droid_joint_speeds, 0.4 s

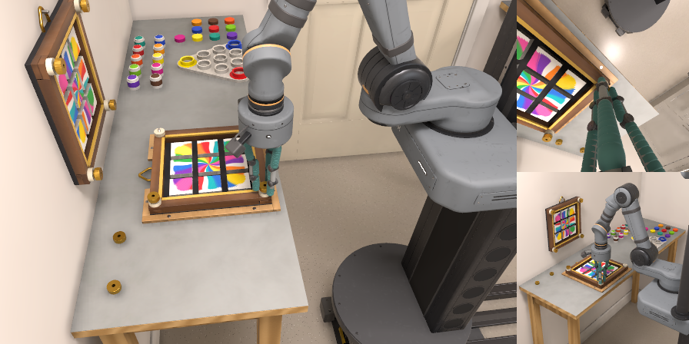R joints -6 1 15 140 -7 29 89, 452 35 56, 0 0 -100, -100 4 0, 22. Torso joints 702. Camera 544 667 700, -9 -72 -69, -99 12 0

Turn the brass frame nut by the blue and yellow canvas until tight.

[-0.23, 0.40, 0.00, -0.01, 0.01, 0.00, 1.94, 0.90, -0.001]
